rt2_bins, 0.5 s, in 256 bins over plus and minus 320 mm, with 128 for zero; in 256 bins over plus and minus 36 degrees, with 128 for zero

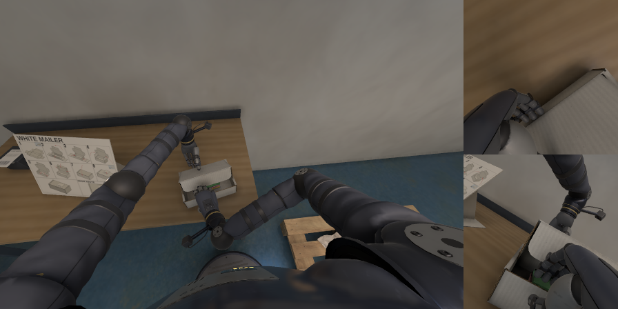R 404 71 888, 48 27 -83, 84 11 53, 26, tips 15 26 124, 21 67 125, 4 68 126, -13 67 121, -27 70 109. L 564 58 902, -72 -10 -69, -69 -8 72, 65, tips 15 -5 124, 21 -85 125, 4 -85 125, -13 -87 122, -27 -89 109. Base. Head -12 52. Camera 124 -15 1520, 61 -12 -78, -20 -98 0

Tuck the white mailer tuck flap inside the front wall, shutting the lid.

0 128 127 129 128 128 128 182 128 128 128 128 128 128 128 128 128 128 128 128 128 128 128 128 128 127 132 98 128 120 128 127 128 128 127 128 128 127 128 128 128 128 128 128 128 128 128 128 128 128
